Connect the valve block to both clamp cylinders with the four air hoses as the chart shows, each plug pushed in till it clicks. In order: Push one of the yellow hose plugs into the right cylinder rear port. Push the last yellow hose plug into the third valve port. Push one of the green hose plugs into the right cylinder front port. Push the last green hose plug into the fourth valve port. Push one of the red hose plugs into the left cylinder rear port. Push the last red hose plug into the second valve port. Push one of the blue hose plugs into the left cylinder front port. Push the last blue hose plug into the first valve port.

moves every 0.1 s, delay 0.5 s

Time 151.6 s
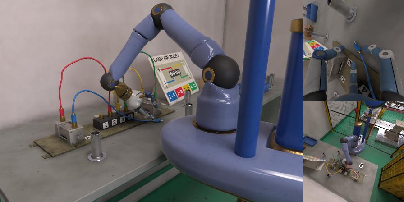C517 R498590514566564539445577467051t500467647i529517647m471517647e509488495

R511518506500500500500t500501500i499499500m501500500
R506513497501503500500t500507498i493496498m508496498
R506506489500506500500t500502500i499499500m502499500
R508503483500509500500t500504499i495497499m505497499
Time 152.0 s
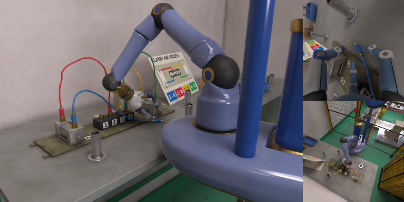C517 R501592516565564540445577466047t500469647i528516647m472516647e510488495

R508502481500511500500t500498501i501501501m498501501
R508501479500513500500
R509501478500514500500
R509500479499513500500
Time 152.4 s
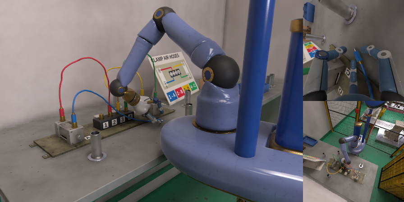C517 R506598517566564539444577468037t500474646i523513646m477513646e512491499

R508499482499512500500e505501504
R504494490499509500500e506499503
R499489498500506500500t500497500i503501500m498502500e506495500
R494488503500504500500t500493500i506503500m494504500
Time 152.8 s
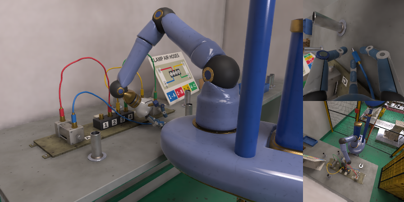C517 R510599508571564528440577478037t500473647i523513646m477513646e511492499

R491490504
R492493503500502499500m496502500
hold
R499499500
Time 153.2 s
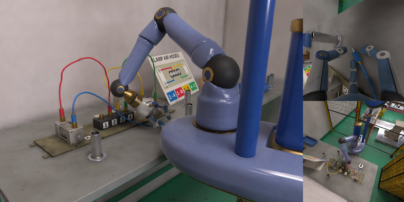C517 R512597502574565517437576486038t500473647i523514646m476513647e513492500

hold
hold
R502504502500502501500t500503500i498499500m503499500
R503508504499504502500t500505500i496498500m504498500
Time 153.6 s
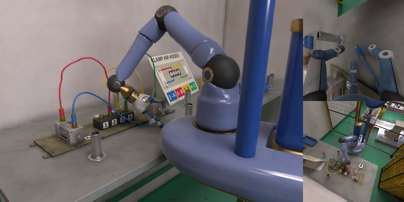C517 R509593503575564514437577489051t500466647i529516646m471517647e513490499

R503511504499507502500t500505500m504497500
R503513503499508502500t500505500i496498500m504497500
R503514503500507502500t500505500i496498500m504497500
R503513502500504502500i496498500m504498500
R501510501t500504499i496497499m505498499
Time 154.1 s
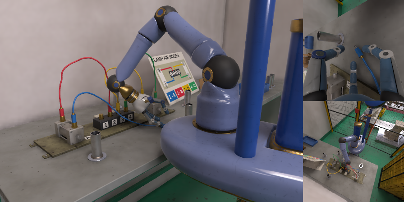C517 R509594503575564513436576490051t500467647i529517646m471517647e513491499

R501509500t500509497i490497497m511497497
R502510500t500499500i500504502m499505502
R502511500t500500501i500507503m500507503
R501509500t500501502i499507504m501507504
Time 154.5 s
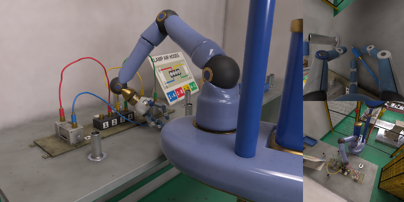C517 R511599504574567505434575495039t500473647i524514646m476513647e515494502

Rm501508504
Rt500501500i498509504m502509504
R503505500t500499499i500510504m503508504
R503500500t500506498i497509502m503508502
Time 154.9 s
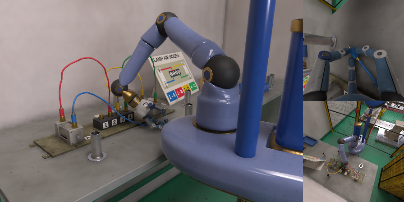C517 R511602505574567504433574497020t500480645i517503643m484502643e514496503

R503493500t500509497i494507500m505507500e506495501
R503487500t500509497i493505499m506505498
R501484500t500507498i492500497m508500497
R500500500t500505498i491497496m509498496
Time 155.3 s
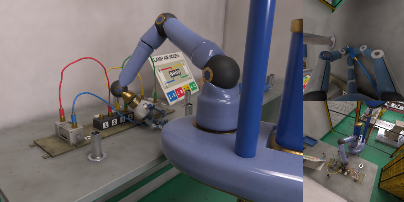C517 R510603505574567504433574497019t500478647i516499643m485499643e514496503

Ri490497496m510497496
Rt500503499i489496495m511497495
Rt500503499i488496495m512496495
Ri487496494m513496494
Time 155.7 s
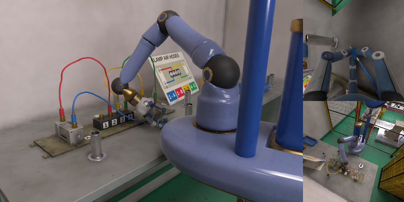C517 R511599505574568504432574496014t500486644i515506645m486505645e516494503

Rt500504498i487496493m513496493
Rt500504498i486496493m514496493
Rt500504498i485495492m515496492
hold
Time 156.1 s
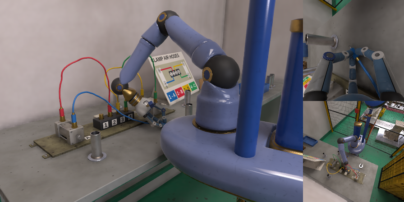C517 R511600505574567504433574496010t500491643i514505645m487504645e515494503

Rm515496492
hold
hold
R499487499
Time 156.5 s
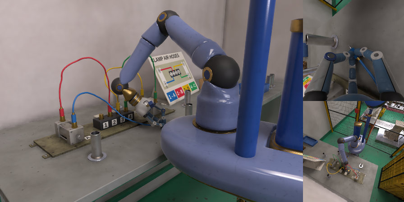C517 R511600505574567504433574496004t500494641i513503644m489502644e515494503

R497472498501500500500
R493463495508501501500
R488461493516501503500e501468476
R485464491522502504500e498470472
R484471489524502506500
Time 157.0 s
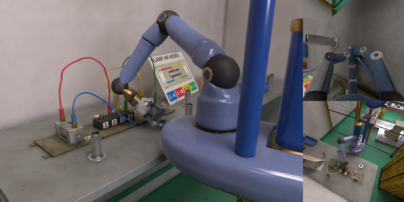C517 R511600505574567504433574496004t500494641i513503644m489502644e515494503

R483477489524502508500
R482480489524503510500
R481483488523503513500
R481485488522502515500
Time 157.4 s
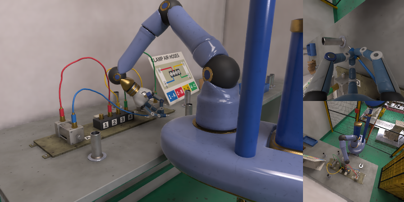C517 R508586503572568511431572506004t500494641i513503644m489502644e517483496

R481488488520503516500
R480489488518503518500e500488479
R480491488517503520500e502488480
R481492489516502521500e503489480
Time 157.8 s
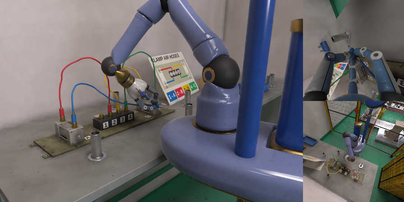C517 R501575499565568534424557531004t500494641i513502644m489502644e514472483

R480493489513502523500
R480493489511503524500
R480494489509503524500
R479495489508503525500
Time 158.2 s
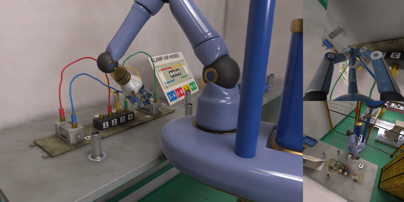C517 R492570495550569553415525547004t500494641i512502644m489502644e513466472

R478495490505503526500
R478496491503503527500
R477496492501503527500
R475497493498503526500
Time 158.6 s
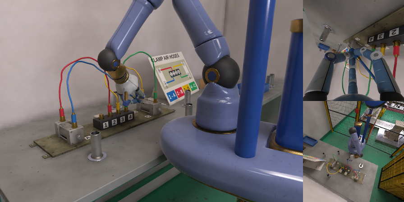C517 R482567491529570566416486552004t500494641i512502644m489502644e515461463

R472498495496503526500e506497499
R470499498494503525500
R467502507493503523500
R465506515493502520500
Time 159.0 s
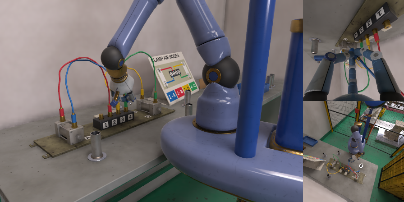C517 R472565486505570571430451553004t500494641i512503644m489502644e518458457

R470513521495501512500
R478518524
R487517519
R493514512
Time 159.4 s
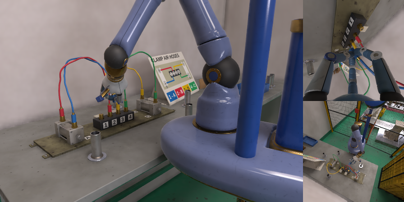C517 R460564484482571569456432558004t500494641i512503644m489502644e520457456

R498508506
R499504503
hold
hold
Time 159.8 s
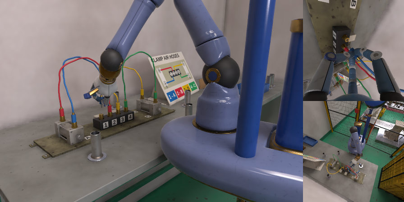C517 R447569492471571564470429564004t500494641i512503644m489502644e515461462

hold
hold
hold
R500503501503501499500
